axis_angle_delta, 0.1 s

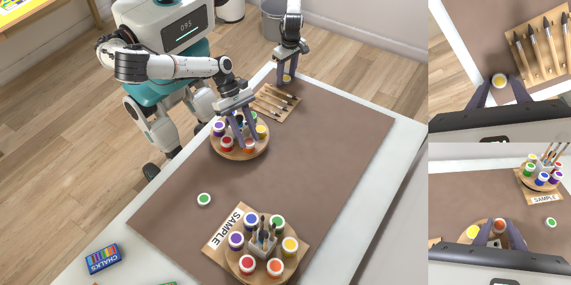R 521 -87 858, 60 -13 -79, -20 -98 1, 42. L 371 299 784, 0 0 -100, -12 -99 0, 57. Base. Camera 1004 -636 1790, -47 39 -79, 70 72 -6

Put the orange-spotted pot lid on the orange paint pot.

right position: 0.0 0.0 0.0; rotation: -0.16 0.97 0.16 0.1; gripper: 5.2
left position: 0.0 0.0 0.0; gripper: 1.7
base: 0.0 0.0 0.0
